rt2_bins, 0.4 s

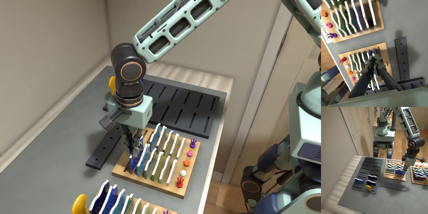R 520 288 126, 0 0 -100, 100 1 0, 5. Base. Camera 308 710 688, 23 -72 -65, -94 -34 4

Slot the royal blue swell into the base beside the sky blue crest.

0 128 128 116 128 128 128 255 128 128 128
